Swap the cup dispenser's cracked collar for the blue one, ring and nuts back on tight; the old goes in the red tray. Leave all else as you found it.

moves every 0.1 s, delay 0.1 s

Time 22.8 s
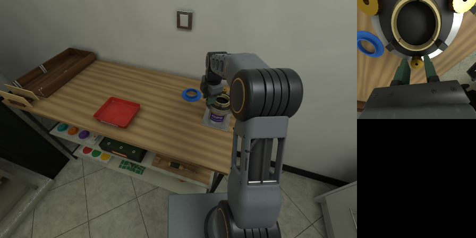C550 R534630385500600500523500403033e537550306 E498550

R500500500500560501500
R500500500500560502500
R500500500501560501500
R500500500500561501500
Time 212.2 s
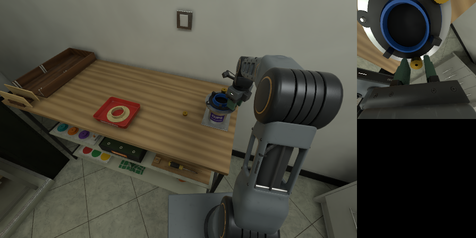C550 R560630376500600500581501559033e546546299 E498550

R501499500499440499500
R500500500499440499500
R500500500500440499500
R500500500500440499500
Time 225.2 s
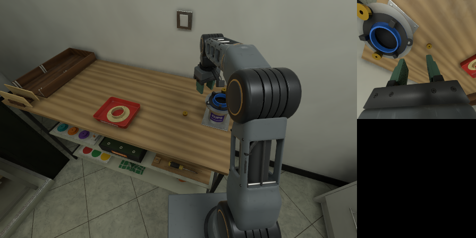C550 R525615388500600500418500442044e535549304 E498550

R468512510500453500500
R473517509500454500500
R478526508500452499500
R482534507501450499500
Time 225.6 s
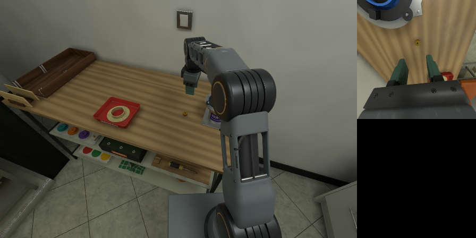C550 R513620391500600500467500406044e530553310 E498550

R489543504500450500500
R494548502500450500500
R498551501500452499500
R500549501501455499500
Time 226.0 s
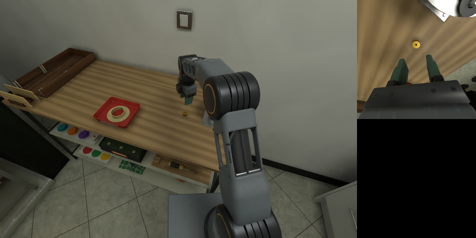C550 R507640393500600500547500412044e526559315 E498550

R501539500501468500500
R501527500500483500500
R500513500500494500500
hold
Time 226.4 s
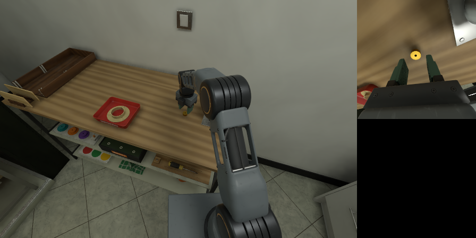C550 R507656393500600500578500438044e525564320 E498550

R500500500
R500500500
R500502500500500500500
R500509501
R500518502
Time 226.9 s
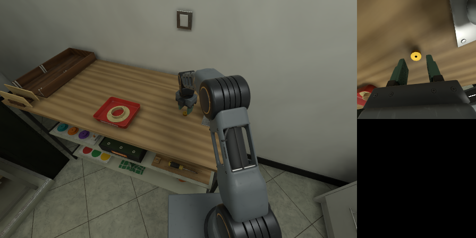C550 R507656393500600500578500438044e525565321 E498550

R500519502
R500514500
R500507499
hold
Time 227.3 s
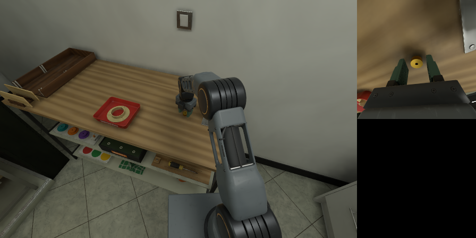C550 R507662394500600500578500438044e525568323 E498550

hold
R500500500500500500472
hold
hold
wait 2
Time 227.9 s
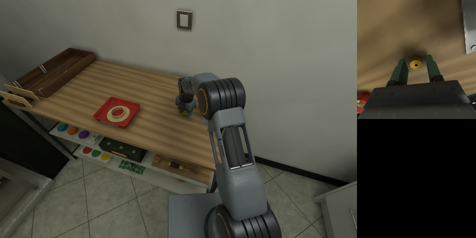C550 R507664394500600500578500438042e524568323 E498550

hold
hold
hold
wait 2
R501490500500499500500
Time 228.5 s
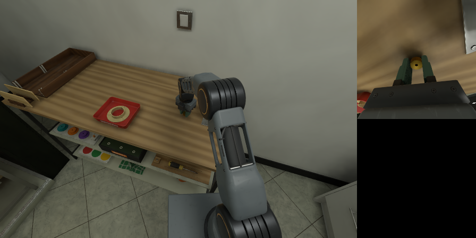C550 R507664394500600500578500438026e524568323 E498550

R502479499500498499500
R506465498500495499500
R510457496500491500500
R512452496500489500500
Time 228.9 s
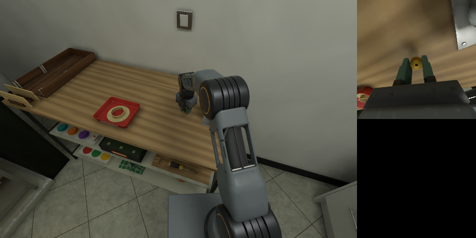C550 R508655393501600500581500441026e526564320 E498550

R512452495500489500500
R512452496499489499500
R514452495499489499500
R517454494500488500500
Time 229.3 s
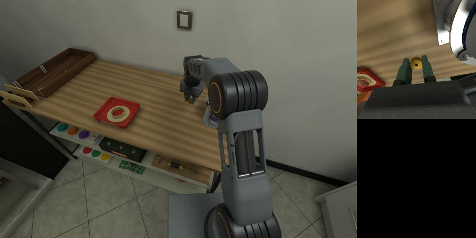C550 R513637392500600501588500453026e529556313 E498550

R522459492500489500500
R532471489500492500500
R538487487499494499500
R533510489499493499500
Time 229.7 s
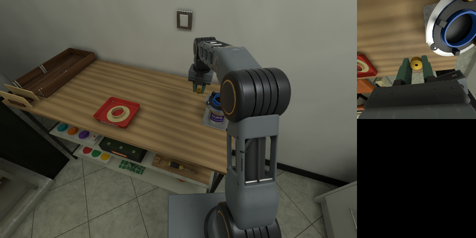C550 R523618388500600501595500469026e534550305 E498550

R522527493500493499500
R510529497500495500500
R503520499
R500510500
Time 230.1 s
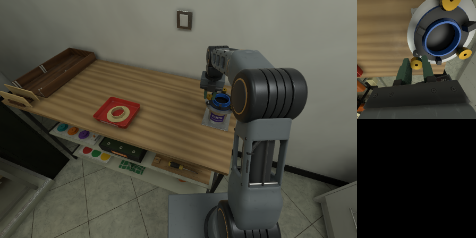C550 R533625385500600500598500478026e537549304 E498550

hold
hold
hold
R500502500
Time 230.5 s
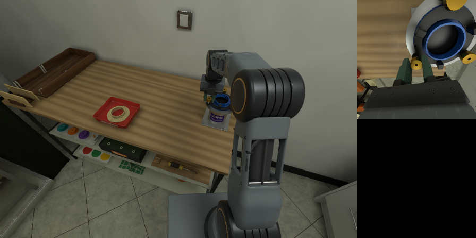C550 R533628385500600500598500478026e537549305 E498550

R500503500
R500504500
R500503500
R500503500
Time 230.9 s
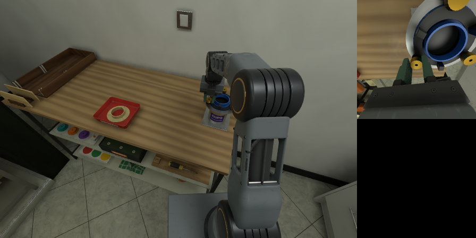C550 R534630385500600500598500478026e537549305 E498550

hold
R500503499
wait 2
R500503499500525500500
R500503499500550501500
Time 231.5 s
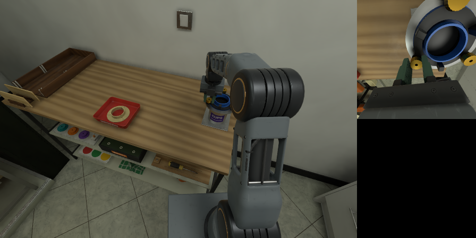C550 R534630385500600501597500474025e537549305 E498550

R500503499500559502500
R500503499500560502500
R500503499500561502500
R500503499500561502500
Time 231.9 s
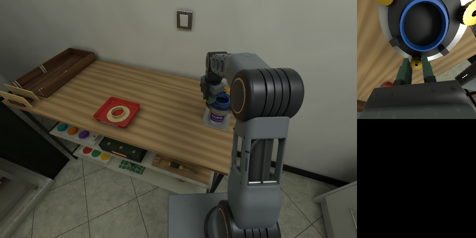C550 R534630385501600500543500410025e537549305 E498550

R500503499500561502500
R500503499500561502500
R500503499500561501500
R500503499499561501500
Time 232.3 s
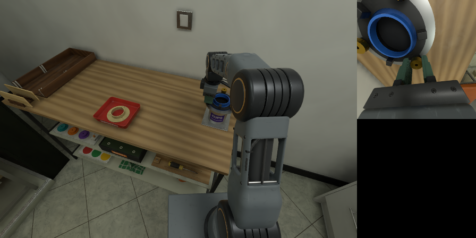C550 R534630385500600501457501410025e537549305 E498550

R500503499499561502500
R500503499500561502500
R500503499500561502500
R500503499500561502500
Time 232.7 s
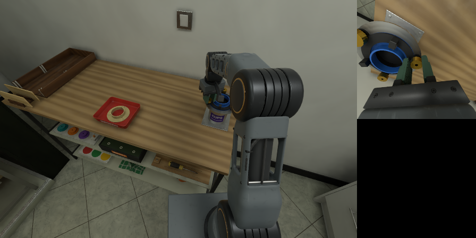C550 R534630385500600500406501467025e537549305 E498550

R500503499500561502500
R499503499500560502500
R499503499500560502500
R499503499500561502500
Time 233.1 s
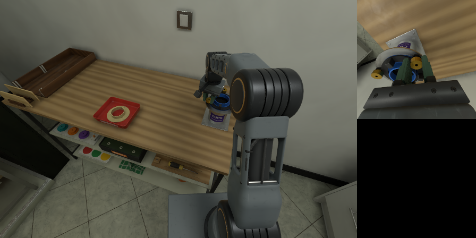C550 R534630385501600500415500552025e537550305 E498550

R499502499500561502500
R499502499501561502500
R499502499501561502500
R499502499501561502500
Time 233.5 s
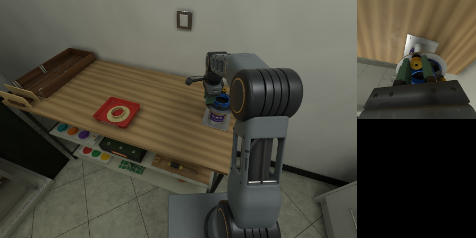C550 R534630385501600500487500599025e537550306 E498550

R499502499501561502500
R499502499501561502500
R499502499500561502500
R499502499500556501500
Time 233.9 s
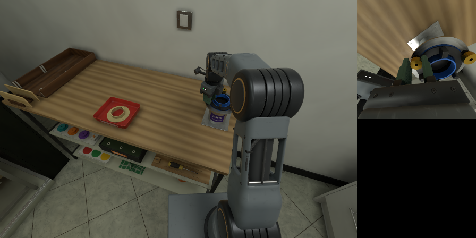C550 R534630385500600501569499572025e537549305 E498550

R499502499500536501500
hold
hold
hold
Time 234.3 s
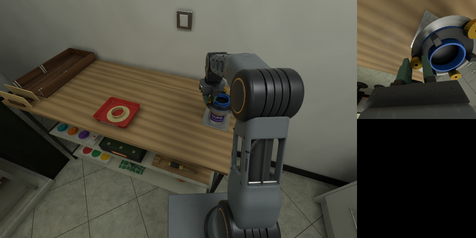C550 R534630385501600501596499526025e537549305 E498550

R499501499499500501510
R499499499499495501508
R499499499499476500500
R499499499500456499500
R499499500500445499500
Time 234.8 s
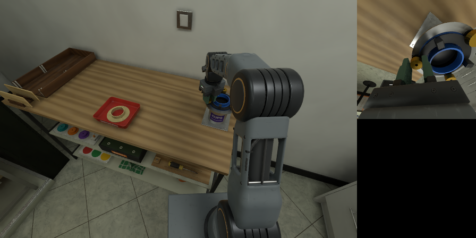C550 R533630385500600500588500548031e537549305 E498550

R501499500499444499500
R501500500499444499500
R500500500500444499500
R500500500500444499500
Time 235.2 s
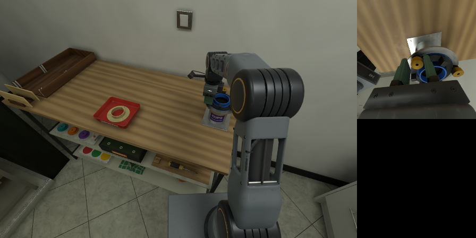C550 R534630385500600500523500597033e537549305 E498550

R500500500499444499500
R500500500499444499500
R500500500500444499500
R500500500500444499500
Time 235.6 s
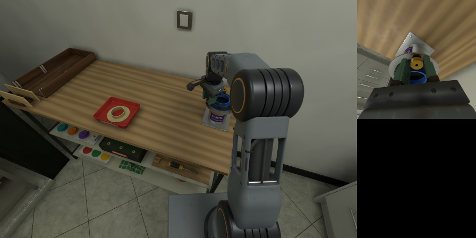C550 R533630385500600500444500583033e537549305 E498550

R500500500500444499500
R500500501499444499500
R500500501499444499500
R500500500500444499500
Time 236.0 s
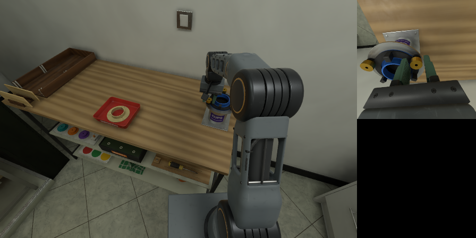C550 R533630385500600500401500514033e537550305 E498550

R500500500500444499500
R500500500500444499500
R500500500500444499500
R500500500500444499500
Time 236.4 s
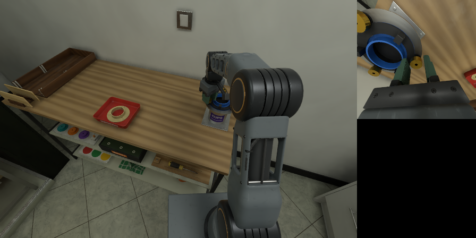C550 R533630385500600500423500436033e537550305 E498550

R501500500500444498500
R500500500500444498500
R500500500500444499500
R500500500500444499500
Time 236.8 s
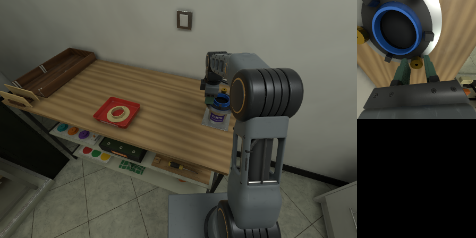C550 R533630385500600500496500400033e537550305 E498550

R501500500500444499500
R500500500500444499500
R500500500500444499500
R500500500500444499500
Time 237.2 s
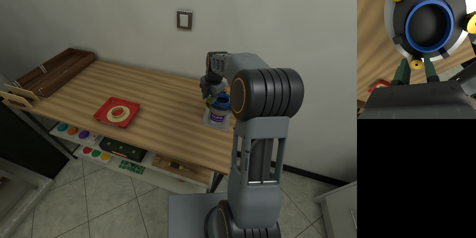C550 R534630385500600500571500430033e537549305 E498550

R500500500500448499484
R500500500500468499500
R500500500500494499500
R500500500500524500500
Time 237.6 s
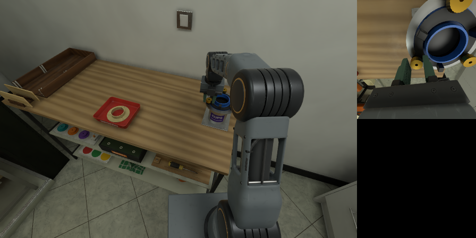C550 R534630385500600500598500481027e537549305 E498550

R500500500500548501500
R500500500500559501500
R500500500500560502500
R500500500501560502500
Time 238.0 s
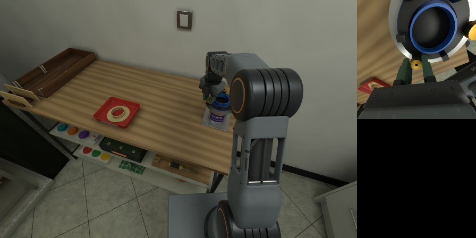C550 R534630385501600500564499423026e537550305 E498550

R500500500501561501500
R500500500501561501500
R500500500501560501500
R500500500501560501500
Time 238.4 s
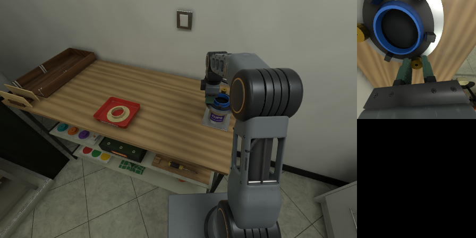C550 R534630385500600499479499402026e537550306 E498550

R500500500501561501500
R500500500501561501500
R500500500500560501500
R500500500500560502500
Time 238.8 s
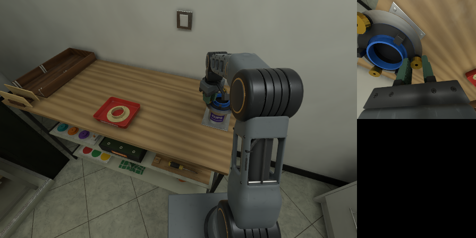C550 R534630385501600500411500455026e537550305 E498550

R500500500501560502500
R500500500501561502500
R500500500500561502500
R500500500500560502500
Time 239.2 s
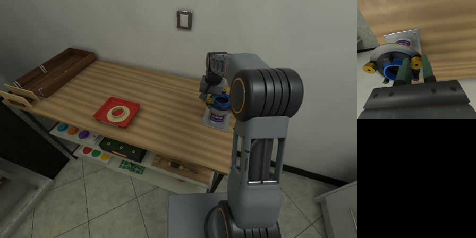C550 R534630385500600500405500531026e537550305 E498550

R500500500501560502500
R500500500501561501500
R500500500501561501500
R500500500501560502500
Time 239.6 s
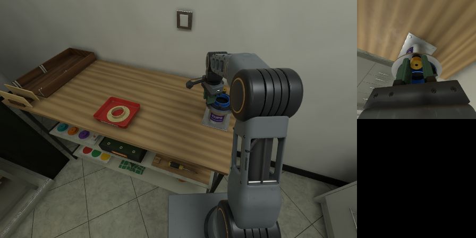C550 R534630385500600499476501597025e537550306 E498550

R500500500501560502500
R500500500501560501500
R500500500500561501500
R500500500500561501500
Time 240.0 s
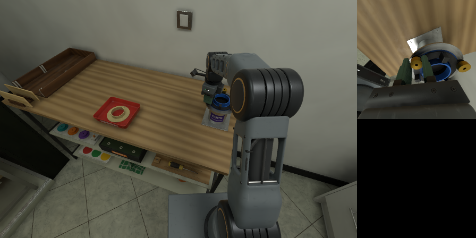C550 R534630385500600500561500580025e537550305 E498550

R500500500500556501500
R500500500500535501500
R500500500500513501500
hold
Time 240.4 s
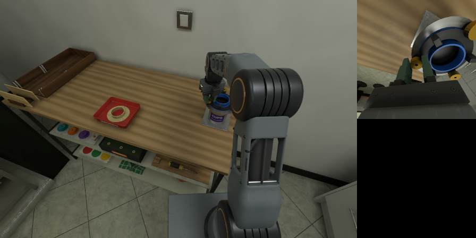C550 R534630385500600500596500527025e537550305 E498550

hold
R500499500500499500510
R500499500500495500508
R500499500500476500500
R500499500500455500500
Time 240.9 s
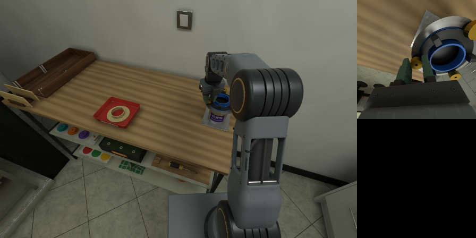C550 R534630385500600500596500529025e537550305 E498550

R500499500500445499500
R500500500500444499500
R500500500500444499500
R500500500500444499500
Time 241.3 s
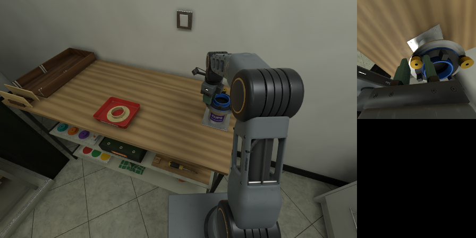C550 R534630385500600500552500586033e537549305 E498550

R500500500500444499500
R500500500500444499500
R500500500500444499500
R500500500500444498500
